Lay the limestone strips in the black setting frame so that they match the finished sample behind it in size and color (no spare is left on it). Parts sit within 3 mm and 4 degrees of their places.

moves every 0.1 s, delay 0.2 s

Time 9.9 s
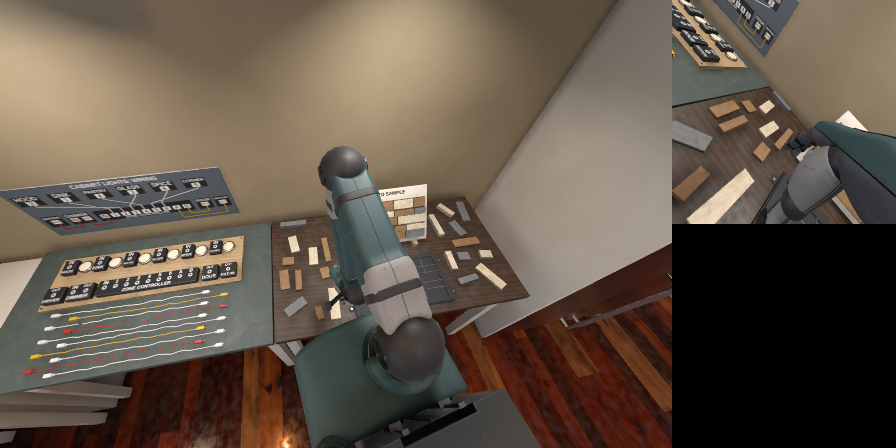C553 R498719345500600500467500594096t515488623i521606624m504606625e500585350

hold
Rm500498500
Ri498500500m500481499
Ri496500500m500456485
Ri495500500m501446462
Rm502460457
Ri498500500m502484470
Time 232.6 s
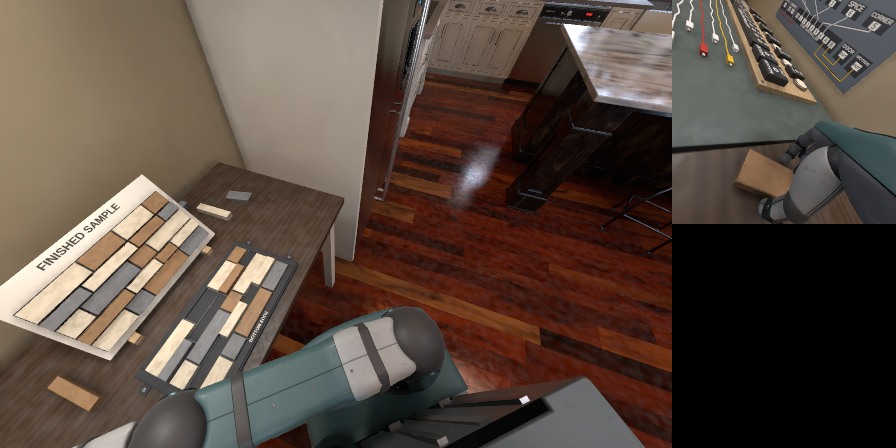C553 R346682200500600499406499465034t515513624i515580625m506543574e449598245

R501500499507489504500
R501500499504493503500
hold
hold
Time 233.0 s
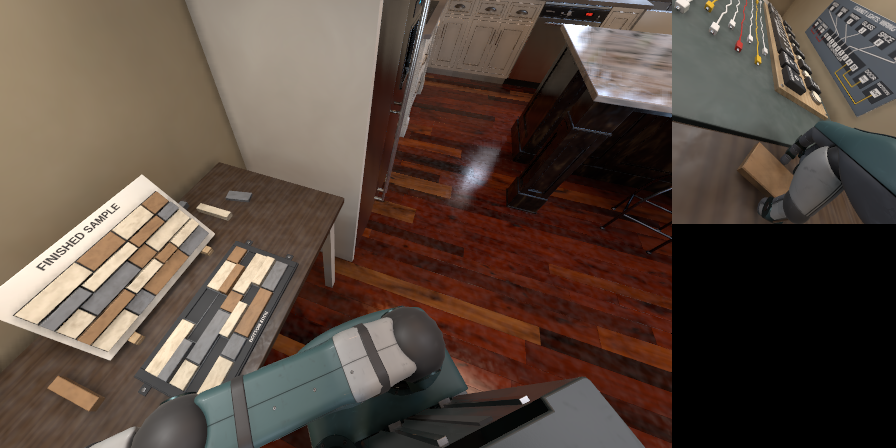C553 R347682200493599511415500447033t515513624i515580626m506543575e449598244

Rt500505500i500495500
hold
Ri500494500
Rt500504500i500494500
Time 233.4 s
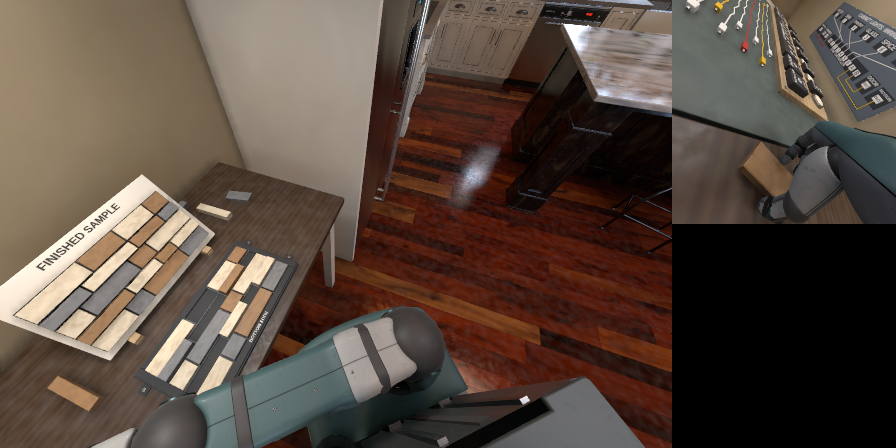C553 R347682200492599512416500445029t515516624i515577626m506543575e450598243

Rt500504500i500494500
Rt499500500i500499500
Rt500506499i501492498m500500499
Rt501513497i502485496m500500497
Rt501519496i502480495
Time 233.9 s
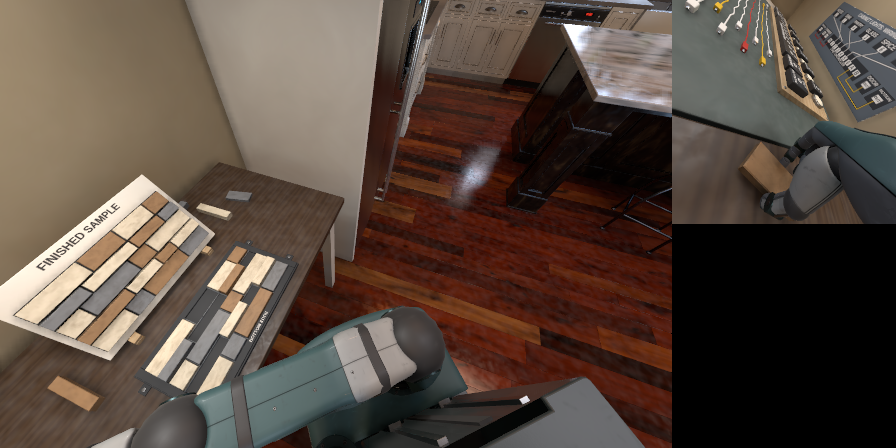C553 R347682200492599512416500445025t515518625i515573626m506543575e450598243

Rt502519496m500500497
R500497500m500500497
R500488500m500500497
R501477502m500500497
R505464509500502500500
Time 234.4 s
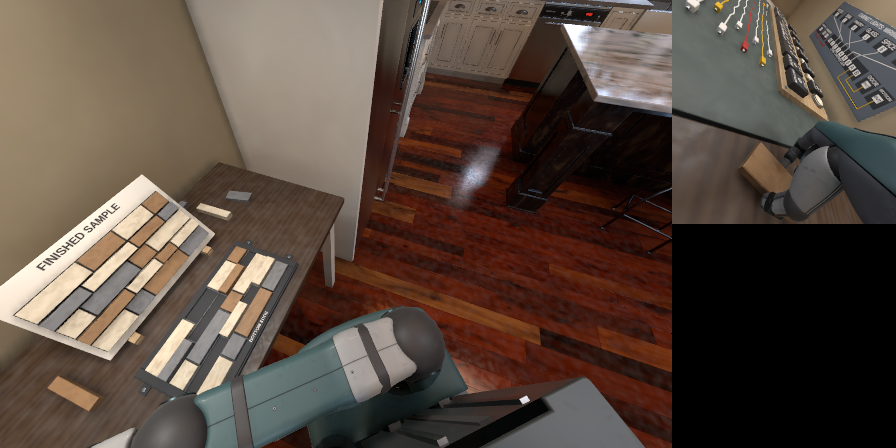C553 R347682200492599512416500445023t515519624i515571625m506543570e450598244

R509458519499504499500t501519496m500500497
R515465533498506499500
R520480545498508498500m500500497
R522491552498510498500
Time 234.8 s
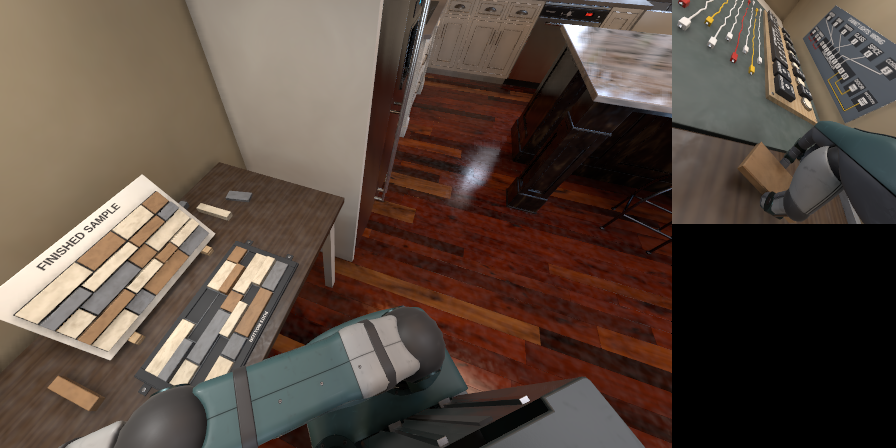C553 R348669204492599512415499448023t516519624i515571625m506544567e452586246

R523497554498511498500
R523499554498511498500m500501498
R523500554498511498500
R523500555498511499500
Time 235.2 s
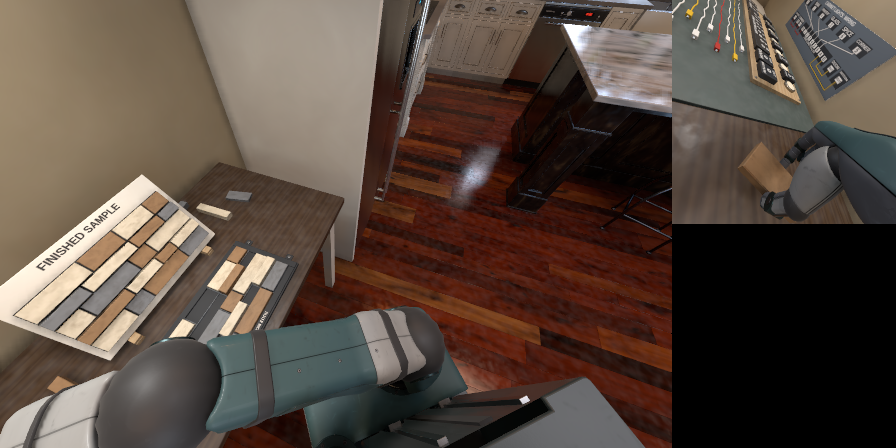C553 R357664223495599509409499460023t516519624i515571625m506544564e458568255

R523500555498512499500
R523500555498512499500
R523500555498513499500
R523499555498513499500
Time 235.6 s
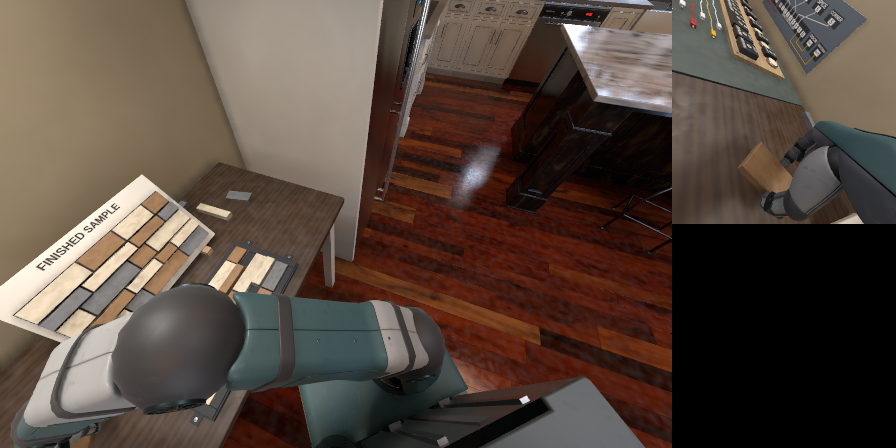C553 R367664245497600506403499475023t516519624i515571625m506545563e464557264

R523499555498513499500
R523500555498514499500
R524500555498514499500
R524500556498514499500
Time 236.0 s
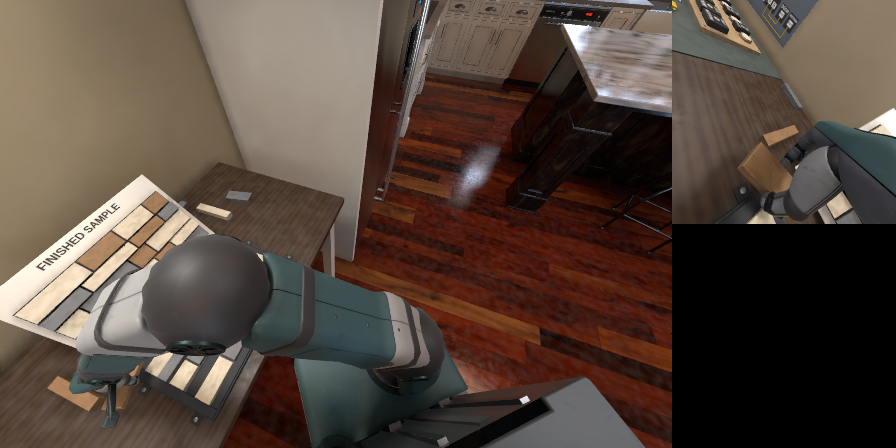C553 R377664267499600503400499494023t516519624i515571625m506545562e470551273

R523499556498515500500
R524500556498515500500
R524500555498515500500
R523500553498515500500
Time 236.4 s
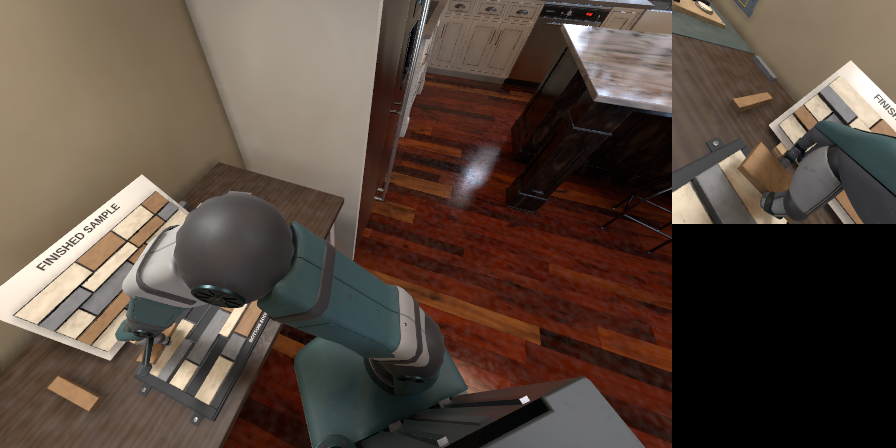C553 R387664289500600499401500515023t516519624i515571625m506545562e475547282

R520501548498513501500
R515508535499509500500
R508513520500505500500
R503510509t500519496
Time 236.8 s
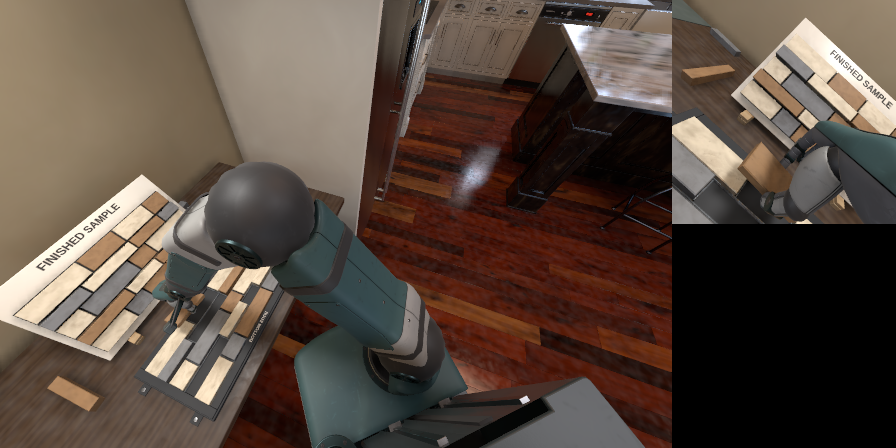C553 R396665310498600495406500535023t515519624i515571625m506545562e479545289

hold
hold
hold
R499506501501499499500
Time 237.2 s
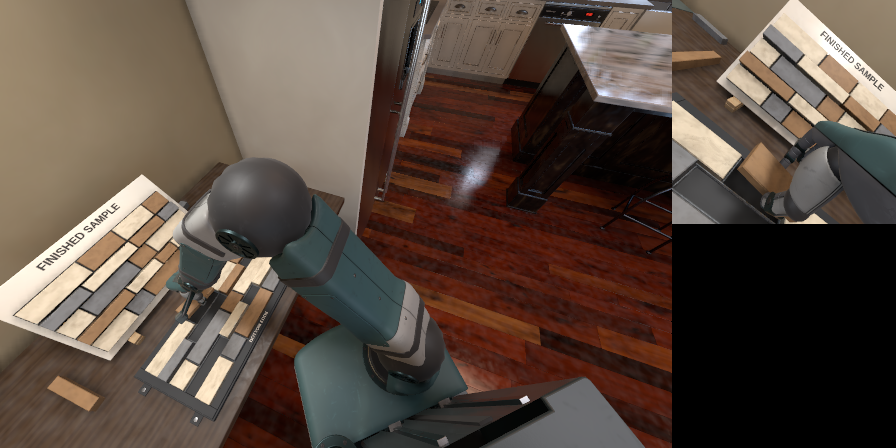C553 R398668315498600495408500539023t515519624i515571625m506545562e478546292

R499512501501498499500
R499516501
R499516500
R500514500
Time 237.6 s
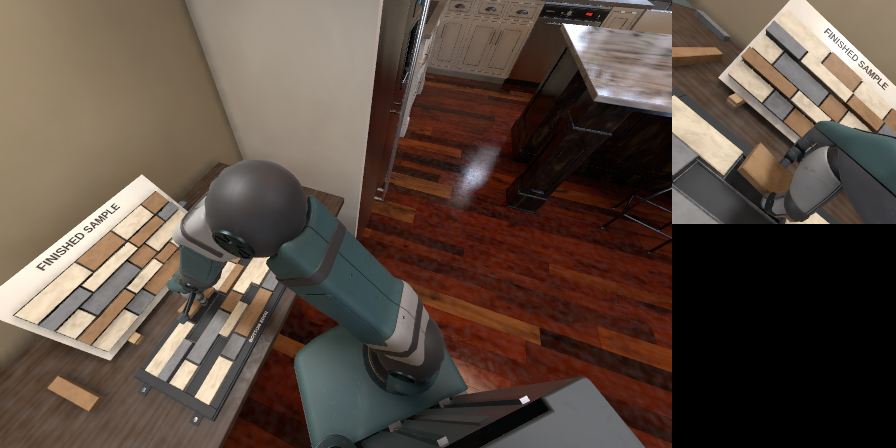C553 R398671315499600496407500538023t514519624i515571625m506545562e476548293

R500511500
R500507500
R501506500t500514497i502486497
Rt500505499i501495499
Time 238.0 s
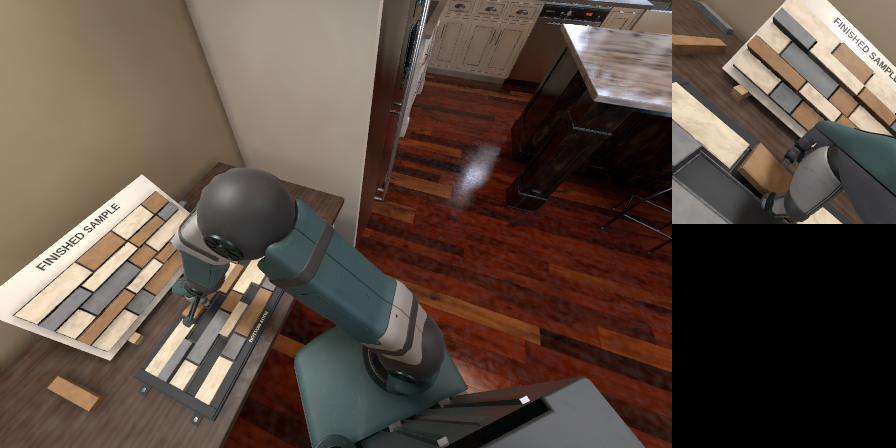C553 R397677315499600496407500538023t515519624i515571625m506545562e473551294

R501502501t500499500i500501500
Rt499497500i499503500
Rt499495500i499505500
Rt499494500i500508500m500499505
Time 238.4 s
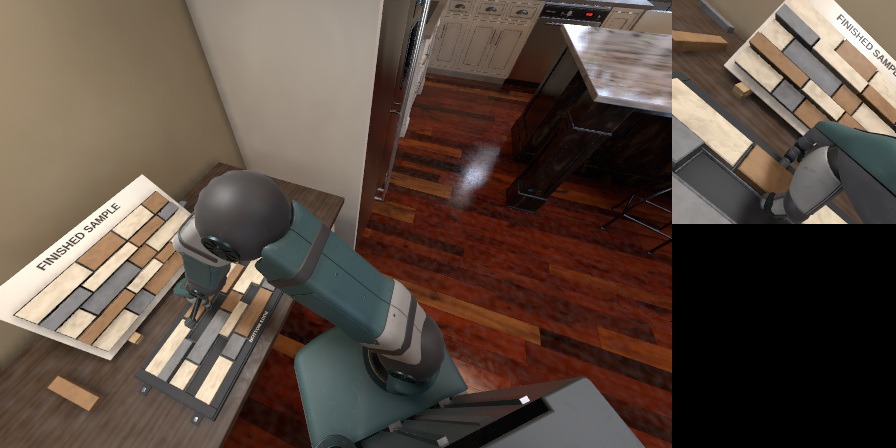C553 R397679315499600496407500538025t515518624i515572625m506545562e472552294

Rt500498500i501508500m500498507
Ri501506500m500499509
Ri501502500m500500506
Ri500499500m500501504
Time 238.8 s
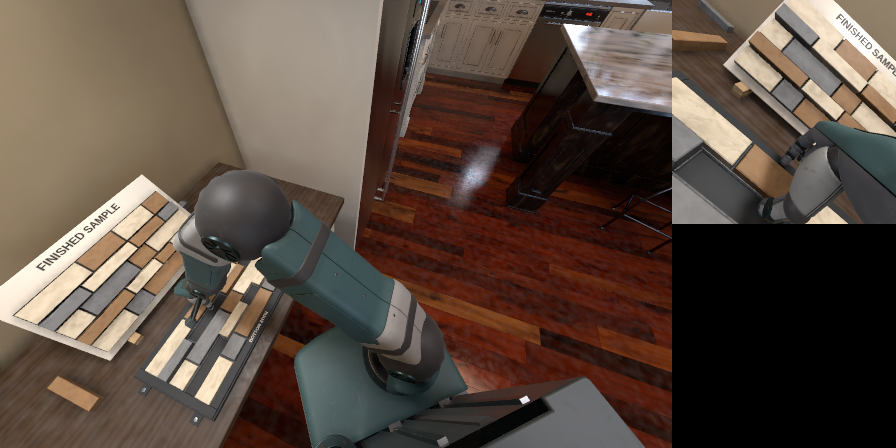C553 R398679316499600496407500538033t514513624i515579625m506543567e472552294

Ri500498500
hold
Rm500500501
R500498500
R500490500
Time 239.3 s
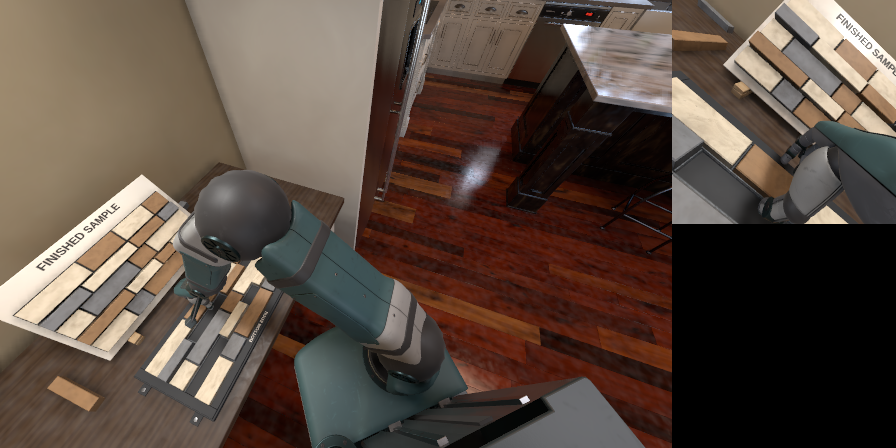C553 R398679316499600496407500538033t515514624i515580625m506544574e472552294

R500480501t501501500i500499500
R502472505500501500500
R504468513499504500500
R508475528498510501500
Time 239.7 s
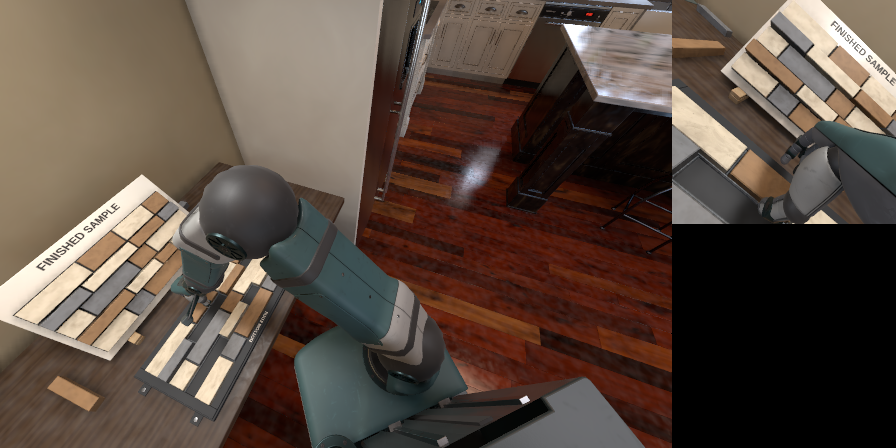C553 R398673316499600497407500538032t515514624i515579625m506543574e474550294

R512486542497514502500
R515495551496517502500
R516499555496518502500
R516501556496518503500
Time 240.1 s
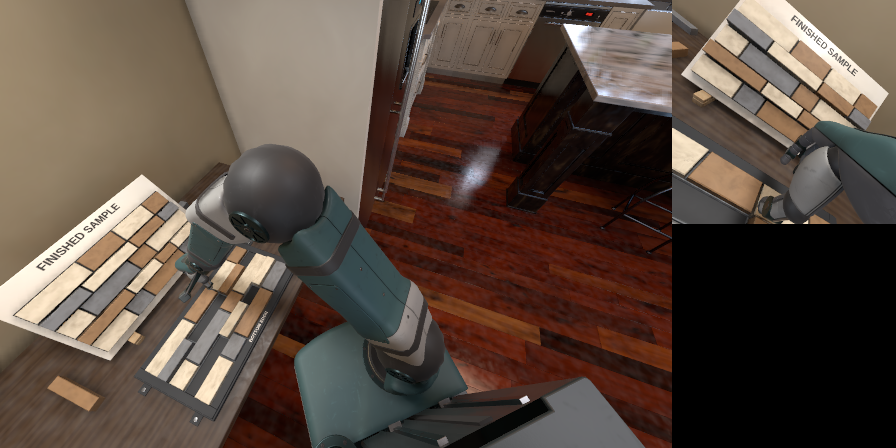C553 R401664328496600493414500551032t515515624i515579625m506543574e481545295

R513500557497517503500
R509500558497517503500
R505501559497516504500
R500501559497516505500
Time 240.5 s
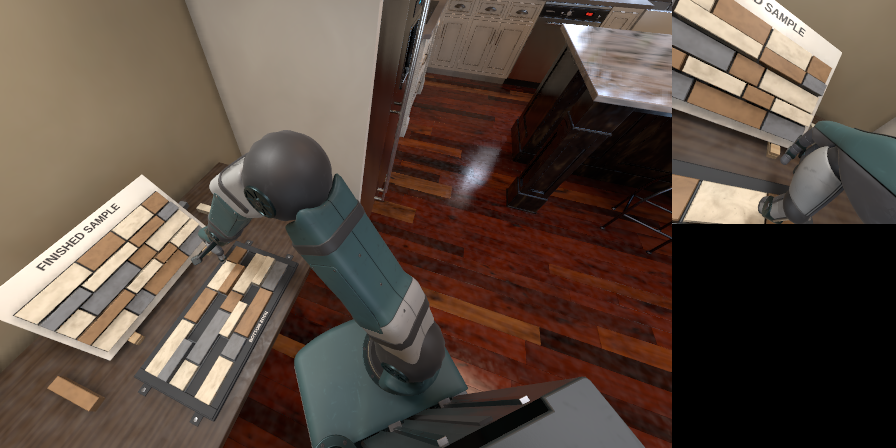C553 R406664351490599489430500572032t515515624i515579625m506543574e483547304

R495500558497515505500
R489500556498513505500
R485500555498512505500
R482501553498511505500
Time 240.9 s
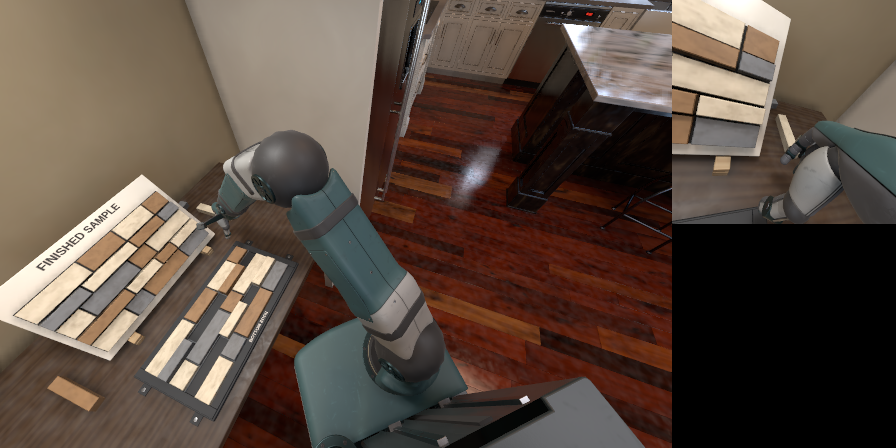C553 R404664375481597487448501585032t515515624i515579625m506543574e482553314

R480501552498510506500
R479501550499510506500
R481501546499509506500
R486504533499506505500
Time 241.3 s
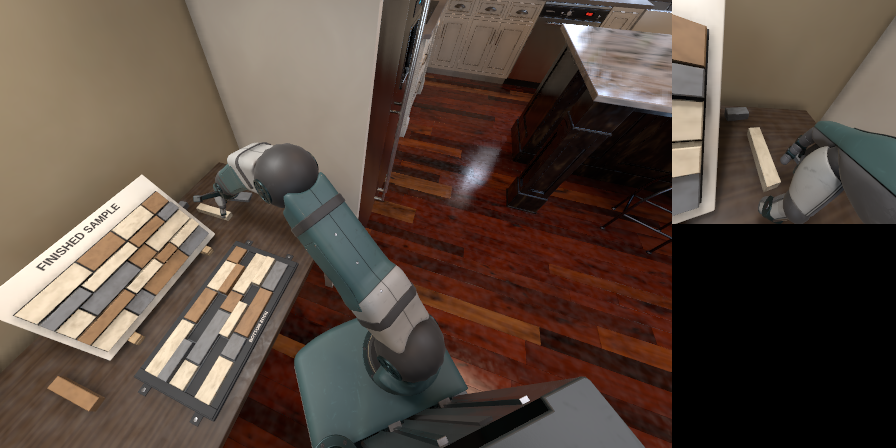C553 R396665396472595487462501592032t515515624i515579625m506543574e477565324

R492507518500503503500
R497505508
hold
hold
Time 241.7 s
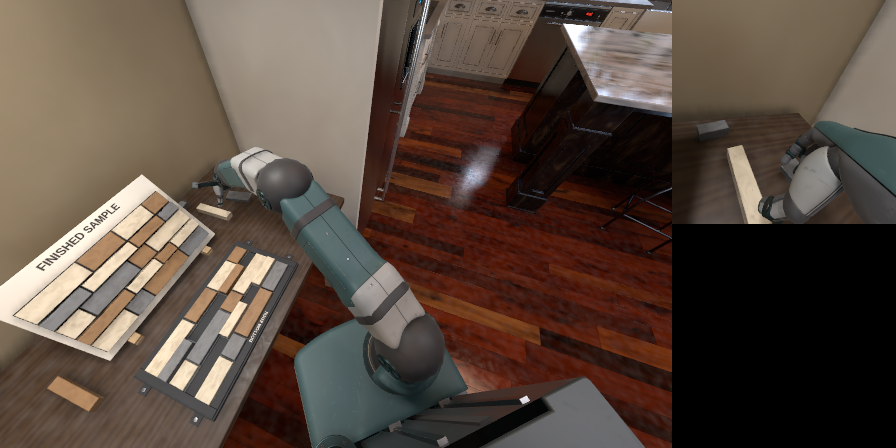C553 R391667408466593488469501595032t515515624i515579625m506543574e474577331

hold
R491508497500500502500
R482515494500500503500
R478521493499500503500
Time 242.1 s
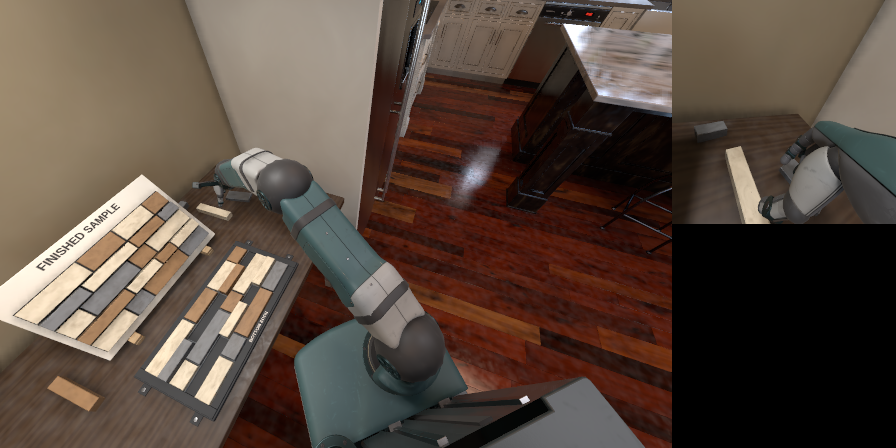C553 R390667409466593489469500595032t515515624i515579625m506543574e474578331

R479522494499500503500
R486521496
R493518498500499501500
R498512499501497498500
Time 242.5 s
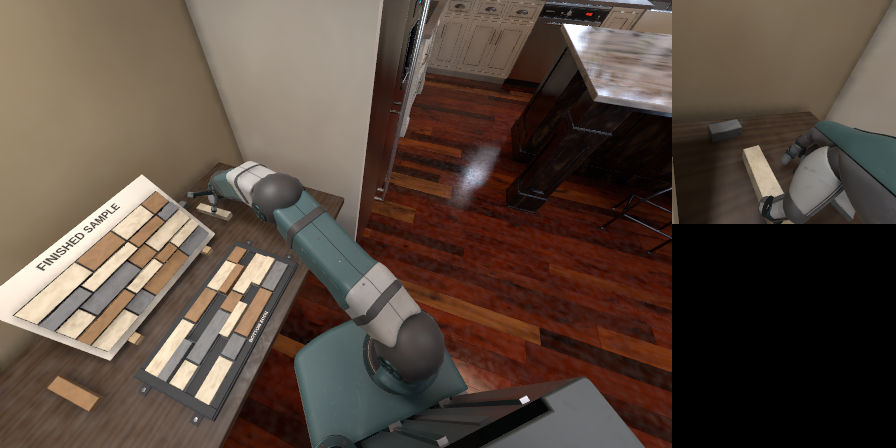C553 R382676406462592488469500595032t515515624i515579625m506543574e470586331

R499506499502494495500
R498502500504490491500
R498500500505487489500
R498499500506485489500
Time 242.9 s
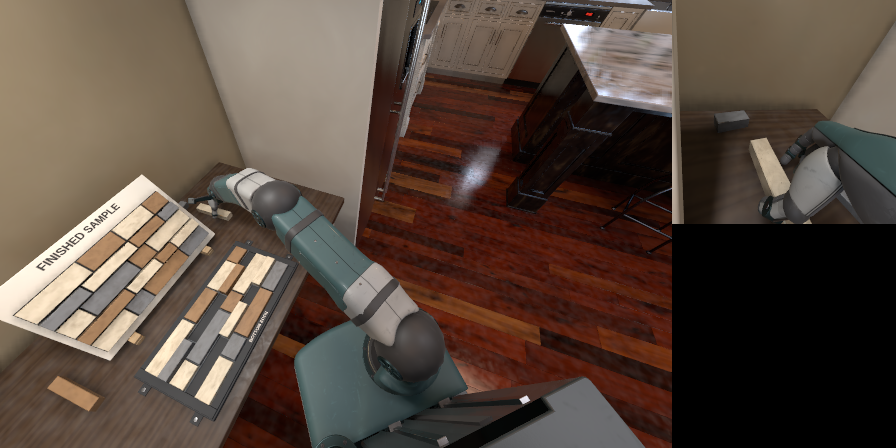C553 R380680405467594487464500593032t515515624i515579625m506543574e468591332

R498499499506485489500
R498499499506485490500
R498500499507484491500t499500500
R498500499508484491500
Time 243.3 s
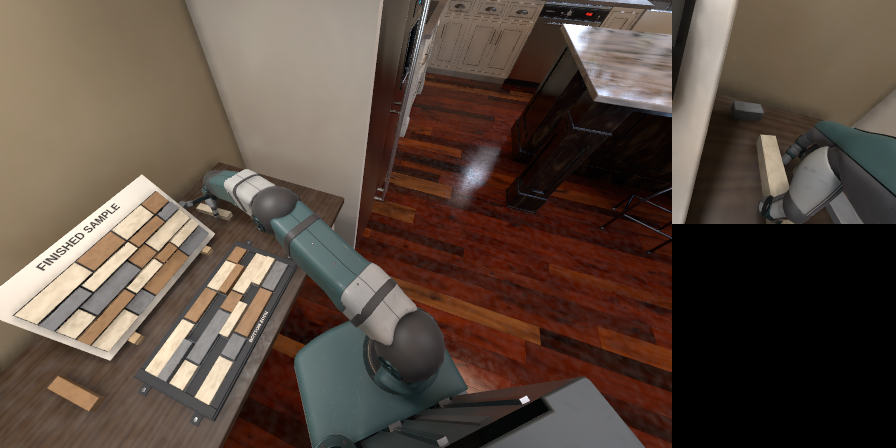C553 R380680406485598491444500583032t516514624i515579625m506543574e467595332

R498500498508484491500
R498500498508484492500t498501500i500499500
R498499498508484493500
R498500497509484493500t498501500
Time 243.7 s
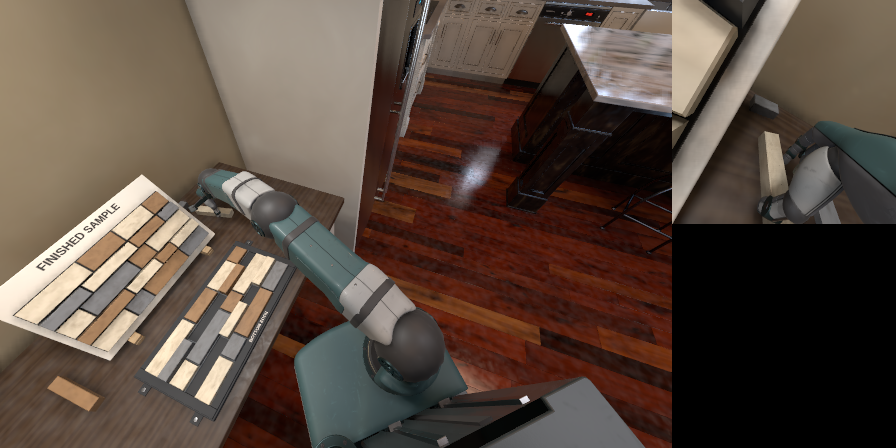C553 R380680405500600500427500568032t516514624i515580625m506543574e466599332

R498500497510484494500t498501500
R499500497510485494500
R500500497510485495500
R500501497511485495500i500498500
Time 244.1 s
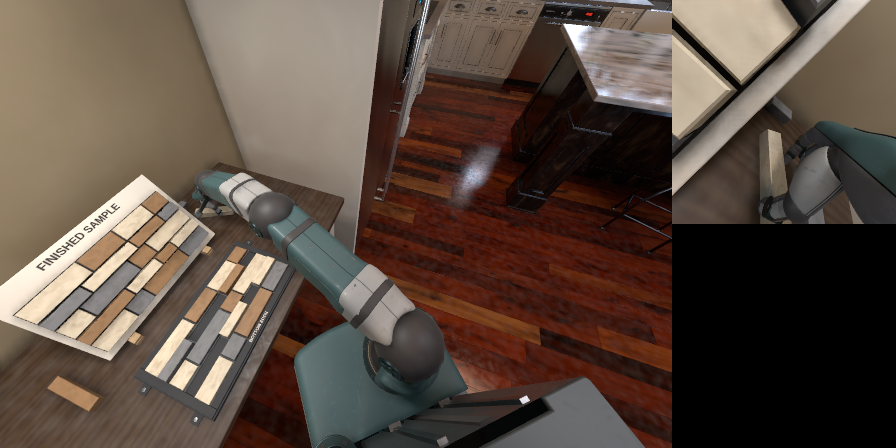C553 R380680405508599515413499549032t515514624i515580625m506543574e465598331

R499500498512485496500
R500500498512486496500
R500501497511487496500i501499500
R500500498506494498500
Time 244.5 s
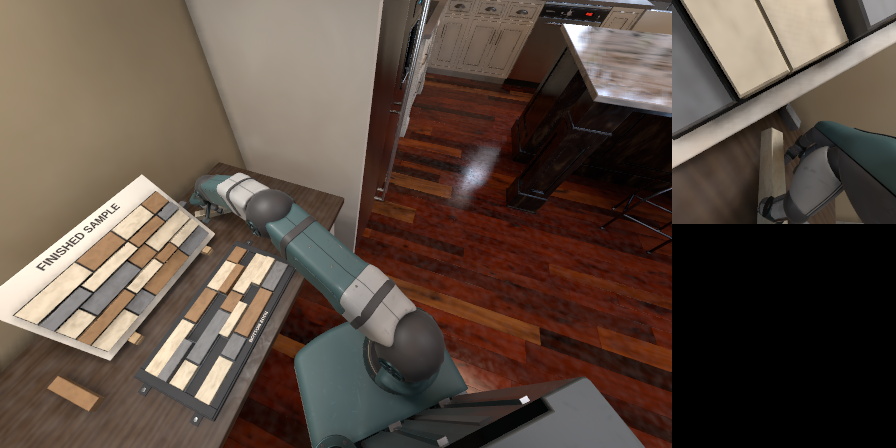C553 R380680405509594533404499529032t514514624i515579625m506543574e465595330

R500500500499501500500t500502500
R500500501492508502500
R500499502489513503500
R500499503488515504500t501500500
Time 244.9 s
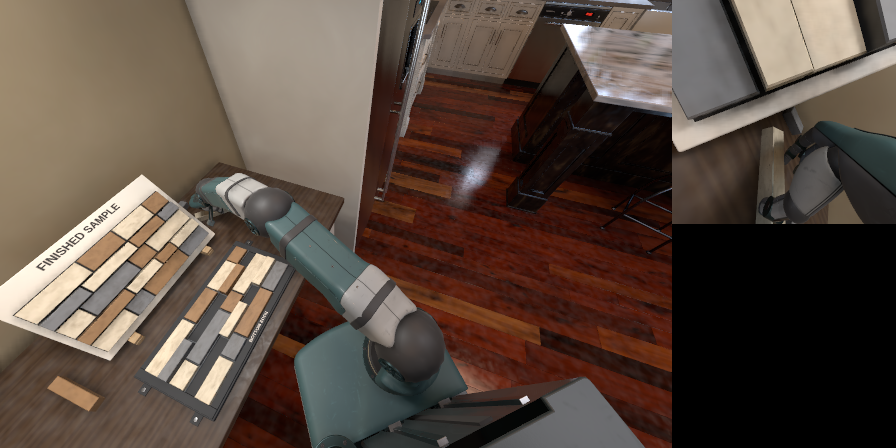C553 R380680405509592538403500524031t514515624i515579625m506543574e465593329

R500499503488515505500i500501500
R501500502489515505500
R501499502490515506500t500505500i499495500
R501500502490516506500t500501500i500498500m500500499
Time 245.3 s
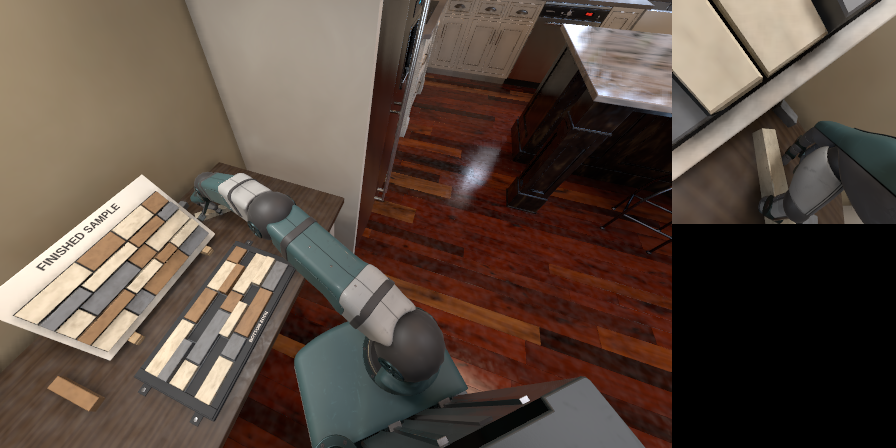C553 R380680405509598519410500544031t515515625i516579625m506543574e465597330

R501499502490516507500t500504500i500496500m499500500
R501500502491516507500t500501500i500499500
R501499502492515508500m500500499
R502500501492515508500t500501500i500498500m501500500
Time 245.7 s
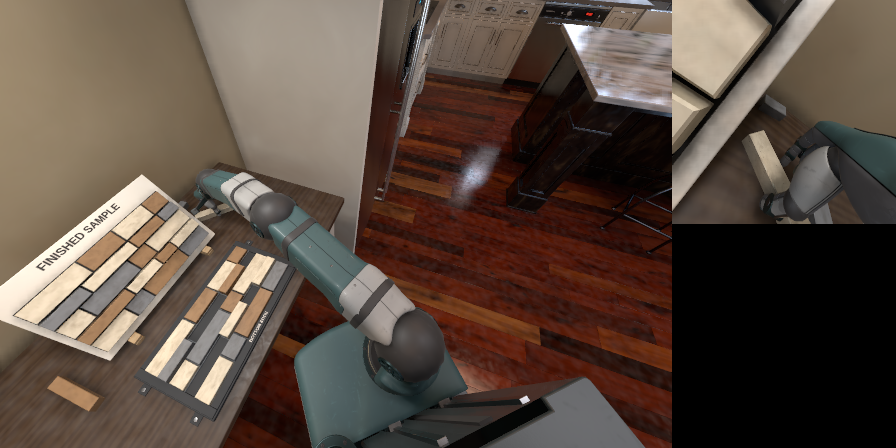C553 R380680405502600503423500563026t515518625i515575625m506543574e465599331

R503500501492516508500
R503500501493516509500t500502500
R502500502494515510500i500499500
R502500501495513509500
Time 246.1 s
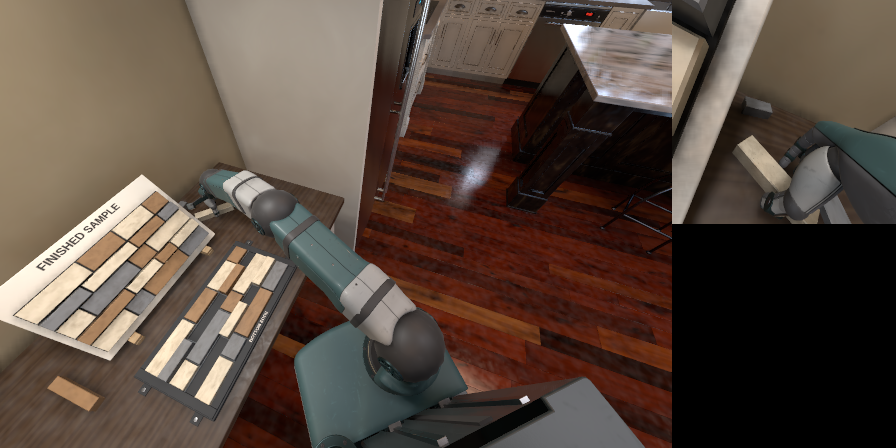C553 R380680405490599492439500579024t515519625i515573625m507543574e466597332

R502501500495511507500
R502500500497506504500
hold
R500500500
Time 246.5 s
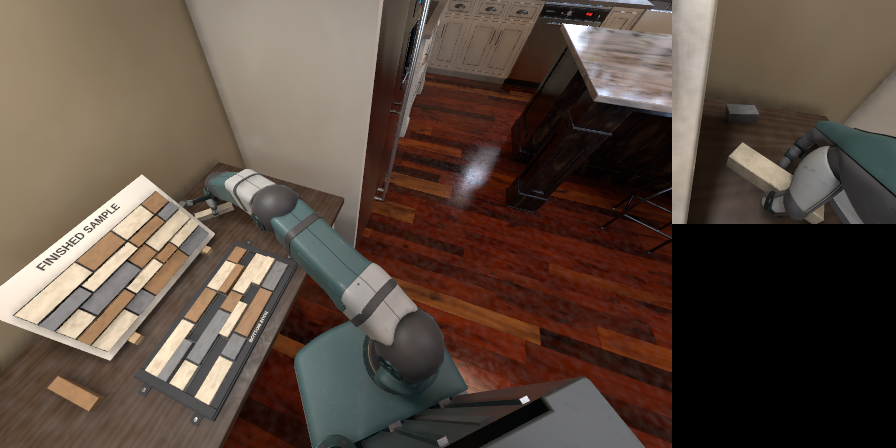C553 R380680405477596488454500589022t515521625i515573625m507543574e467594332

R500500500500500500500
R500500500t500505500i500495500
hold
Rt500505500i500495500
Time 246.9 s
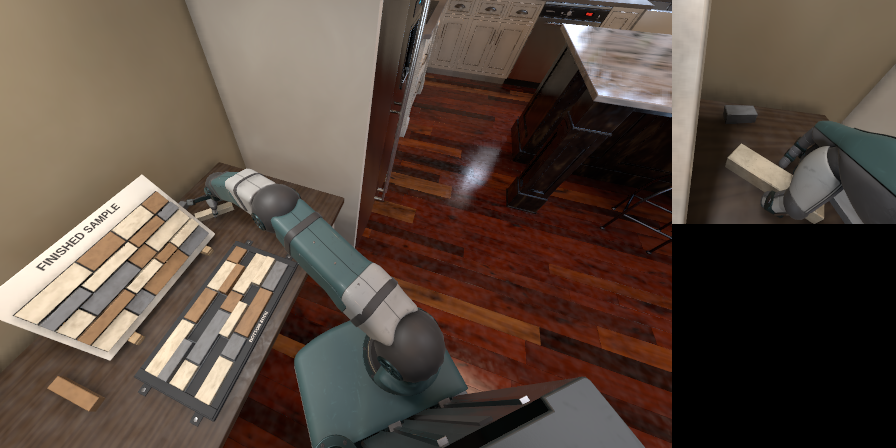C553 R380680405476596488455500589022t515521625i515572625m507543574e467594332

Rt500505500i500495500
Rt500505500i500495500
Rt500501500i500498500
Rt500507498i501492498
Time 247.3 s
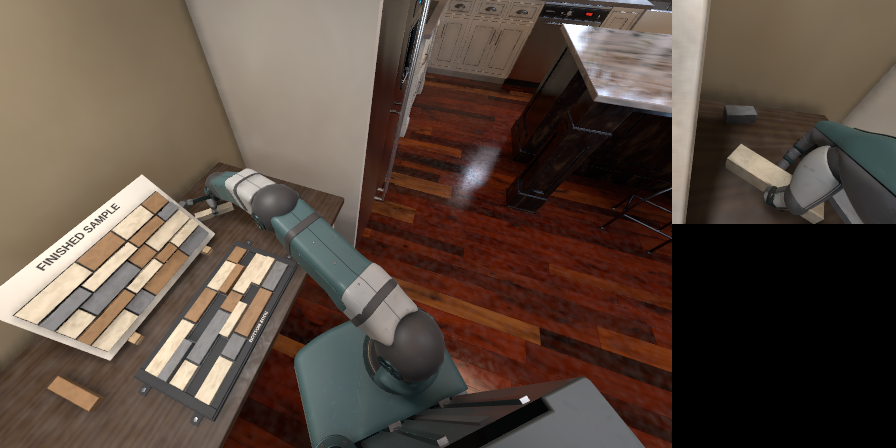C553 R380680406476596488455500589013t516527625i515567626m507543574e467594332

Rt501514496i502485495m500500497
Rt501518494i503481493
Rm500500497
R500498500t501519494i502481494m500500497
R500489500m500500497
R502477499m500500497
R511466497
R522461494500501500500m500500497
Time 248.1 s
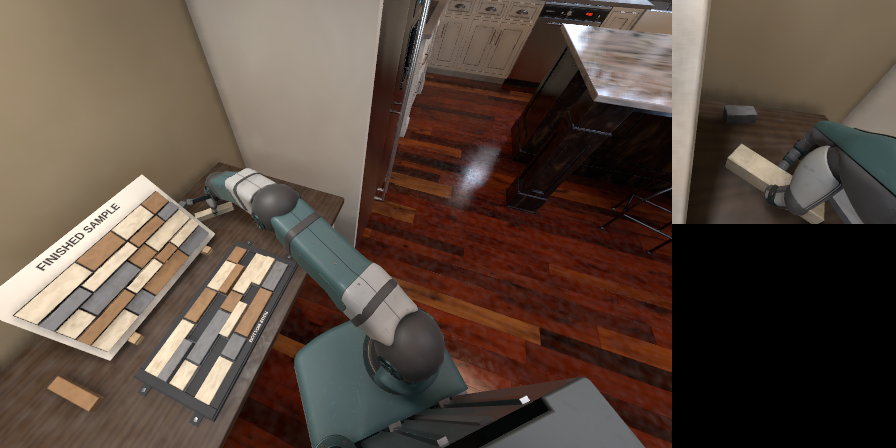C553 R381679405476596488455500589011t515528624i515565625m507544569e468593332

R536470489500501499500
R547484485500501498500m500500497
R552494480501501498500
R552497476501501498500
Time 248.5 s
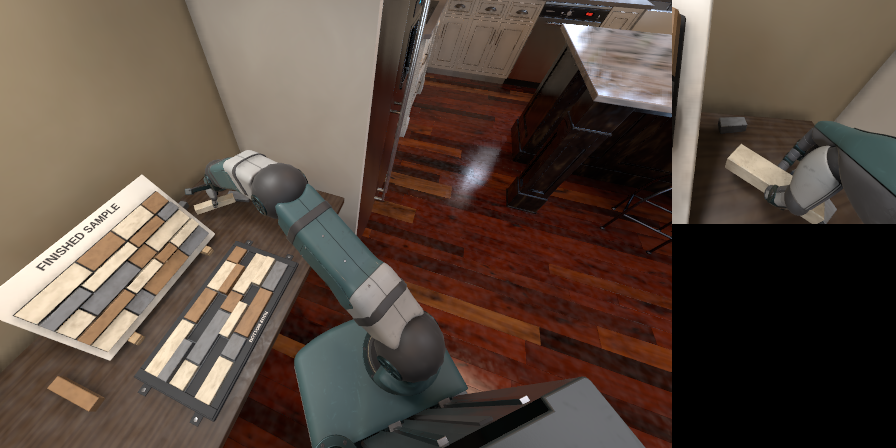C553 R389666403476596489456499590011t515528624i515565625m507544565e473576329

R548498469500499497500m499501499
R543498463500497496500
R533498456501495496500
R524498450501493497500
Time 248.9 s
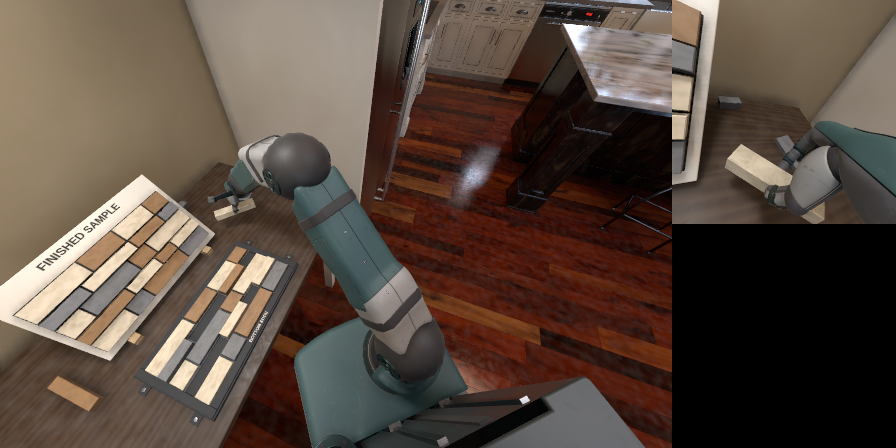C553 R410664393478597491457499590011t515528624i515565625m507544563e483559323

R514499445501490497500
R505499443501488496500
R495498442501487497500
R488498442501486497500
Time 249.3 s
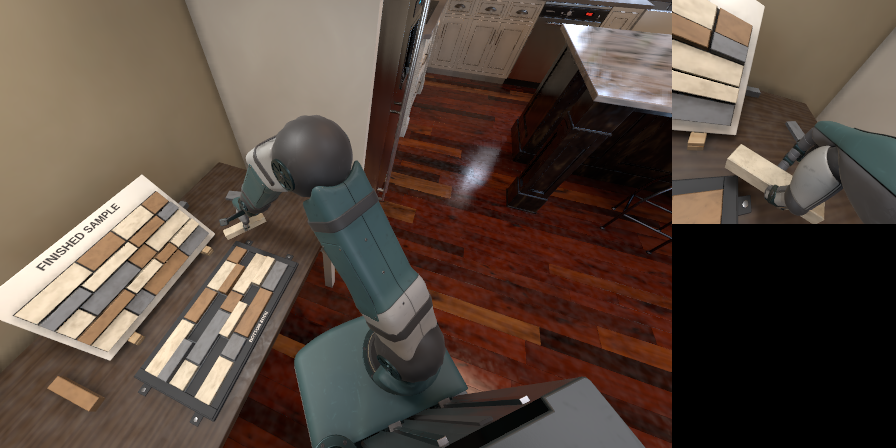C553 R421663373483598491448499586012t515528624i515565625m506545563e490547313

R484498442501485498500
R482498442501485498500
R481498443501484498500
R480498442501484498500
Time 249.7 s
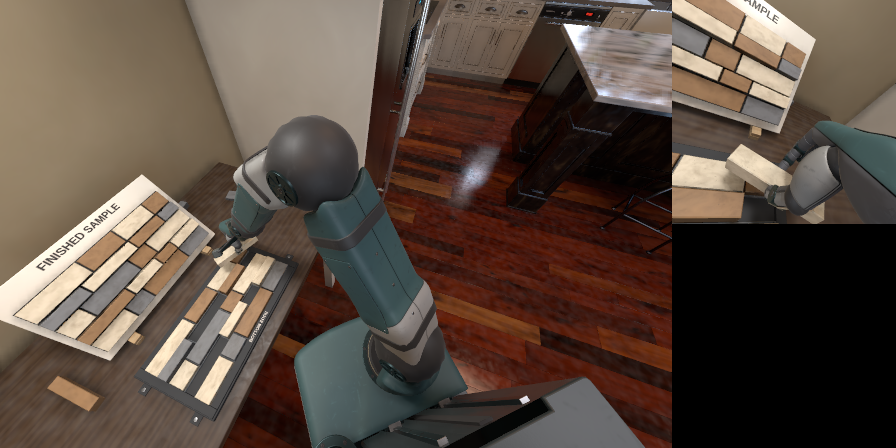C553 R418663350489599491433499574012t515528624i515565625m506545563e490542303

R481498442501484498500
R481498442502483499500
R482498443502484499500
R484500449501486499500
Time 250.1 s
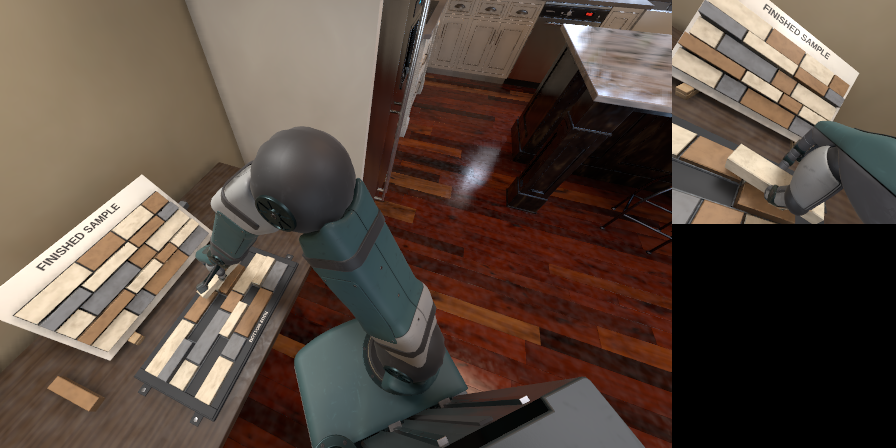C553 R411662327494599491418500557012t515528624i515565625m506545563e489540294

R488506463501490499500
R492511478500494500500
R496509490
hold
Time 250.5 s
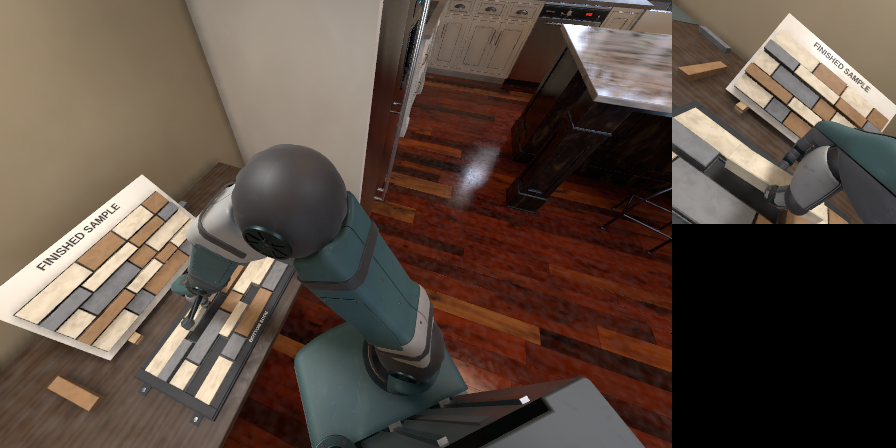C553 R406663309497600493408500540012t515528624i515565625m506545563e486540288

R500500498
hold
hold
hold
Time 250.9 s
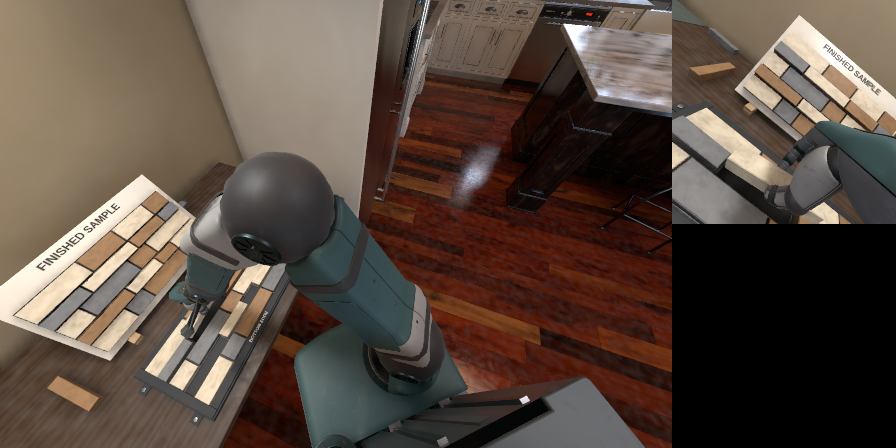C553 R405665306497600493407500538012t515528624i515565625m506545563e484542288

R501505499
R501511499
R500514500
R500514500
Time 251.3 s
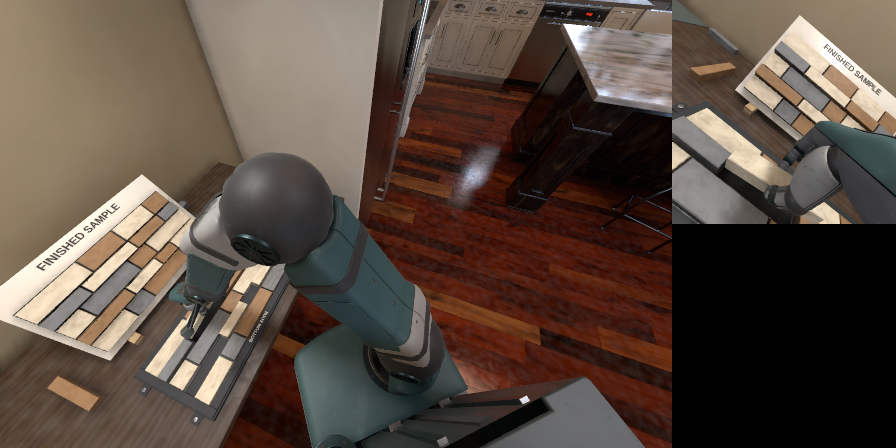C553 R405666306497600493407500538012t515528624i515565625m506545563e483542288

R500513500
R500511500
R500508501
R501506501
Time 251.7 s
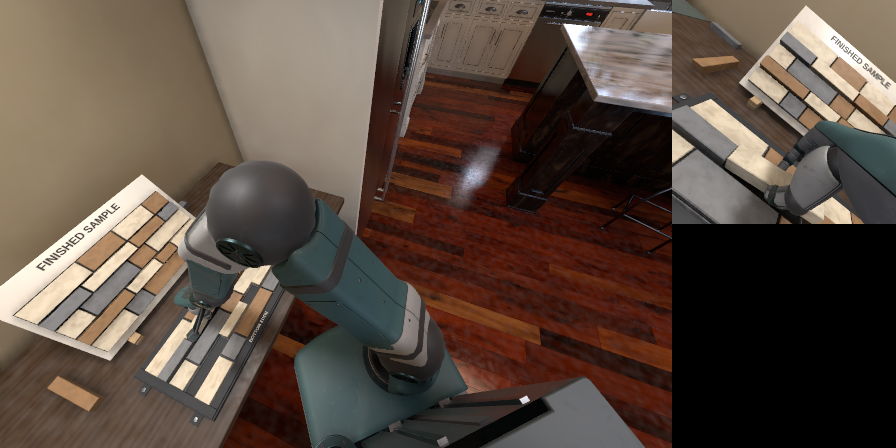C553 R405672305497600493407500538012t515528624i515565625m506545563e479545289

R501506500
R501506500t501514496i502486496
R500503500t501505499i501495499
Rt500499500i500501500
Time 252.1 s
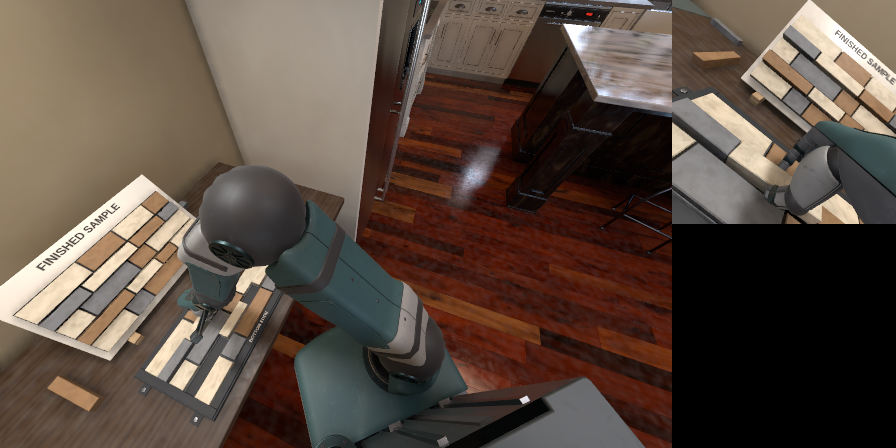C553 R405676306497600493407500538012t515528624i515565625m506545563e476547290

Rt501497500i500503500
R500500500500499499500t501495500i500505500
Rt501495500i500506500m500501503
R500500500500500500500i500506500m500498507
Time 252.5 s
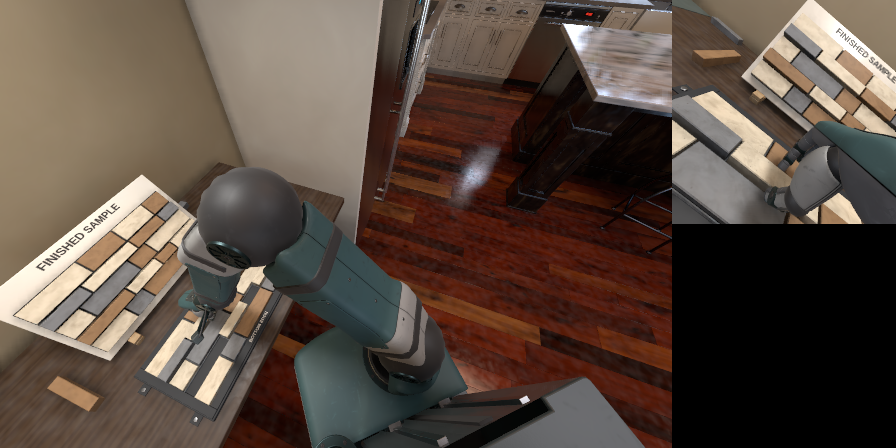C553 R405677306497600493407500538015t514526624i515567625m506545563e476548290

Ri500505500m500498508
Ri500501500m500499507
hold
hold
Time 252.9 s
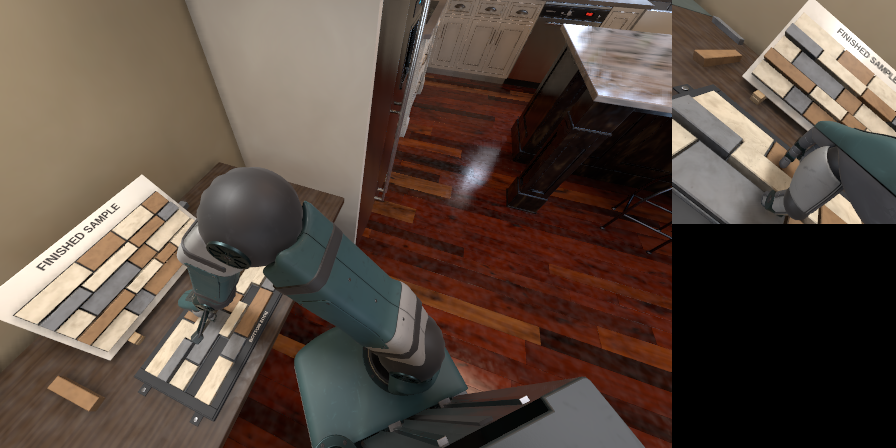C553 R405677306497600493407500538022t515521624i515573625m506543569e476548290

R500489500m500501502
R500479499500499500500t500494500i501506500
R496472495501497500500i500506500
R490472489502494499500i500504500
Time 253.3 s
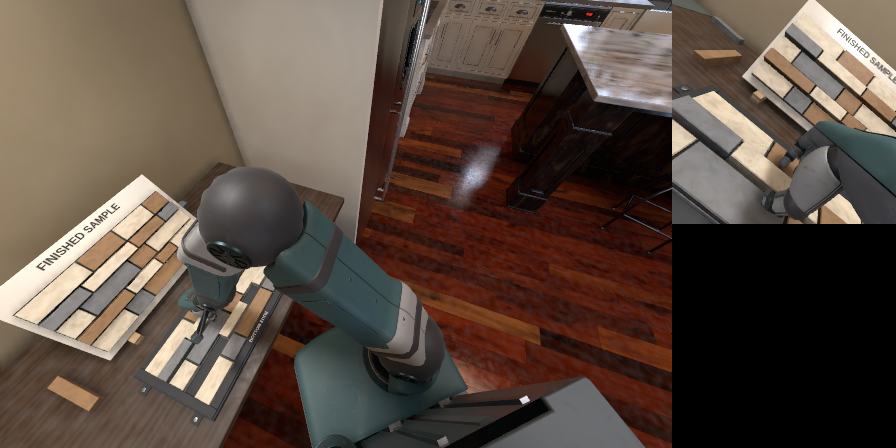C553 R405675306497600493407500538022t515521624i515574625m506543573e477547290

R479481480504489498500
R471491471506484498500t500499500
R467498467507482499500
R466500465507482499500
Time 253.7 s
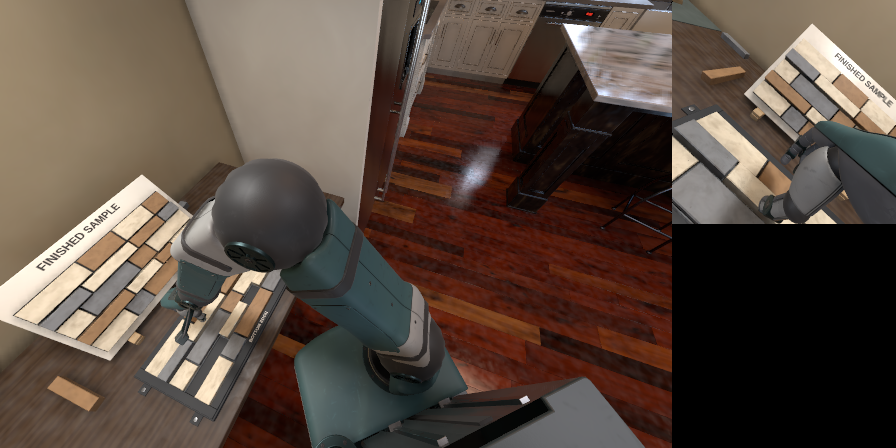C553 R400665301499600496404500529031t515515624i515579625m506544574e482543286

R464500465507482500500
R463500465507482500500
R461500465508482501500
R459500466508482502500
